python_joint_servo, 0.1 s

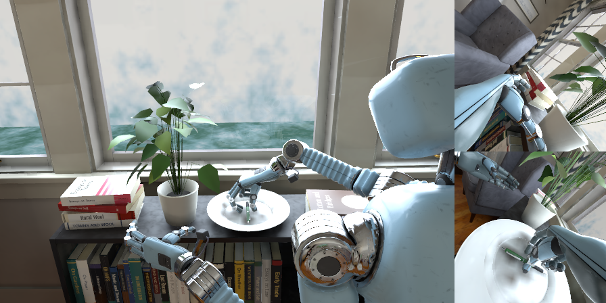R joints 99 -2 -34 41 69 -64 -37, 633 303 26, 0 -6 -100, 12 99 -6, 29, tips 16 67 127, 25 112 128, 6 112 128, -9 63 72, -21 60 63. L joints 18 -6 66 133 33 -42 62, 451 535 74, 99 -14 -7, -14 -99 0, 108, tips 16 -9 119, 25 -170 118, 7 -170 118, -12 -171 113, -28 -167 91. Torso joints 132. Camera -313 325 586, 93 4 -36, 3 -100 -3
right.servo_j([1.721, -0.033, -0.593, 0.709, 1.198, -1.118, -0.641])
right.gripper.move(0.029)
right.move_thumb(0.016, 0.067, 0.127)
right.move_index(0.025, 0.112, 0.128)
right.move_middle(0.006, 0.112, 0.128)
right.move_ring(-0.009, 0.063, 0.072)
right.move_little(-0.021, 0.060, 0.063)
left.servo_j([0.307, -0.105, 1.154, 2.323, 0.572, -0.727, 1.086])
left.gripper.move(0.108)
left.move_thumb(0.016, -0.009, 0.119)
left.move_index(0.025, -0.170, 0.118)
left.move_middle(0.007, -0.170, 0.118)
left.move_ring(-0.012, -0.171, 0.113)
left.move_little(-0.028, -0.167, 0.091)
torso.move(0.132)

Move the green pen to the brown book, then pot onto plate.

right.servo_j([1.723, -0.028, -0.619, 0.697, 1.227, -1.103, -0.651])
right.move_thumb(0.016, 0.066, 0.126)
right.move_ring(-0.010, 0.063, 0.071)
right.move_little(-0.020, 0.060, 0.063)
left.move_index(0.025, -0.171, 0.118)
left.move_ring(-0.011, -0.171, 0.113)
left.move_little(-0.028, -0.167, 0.092)
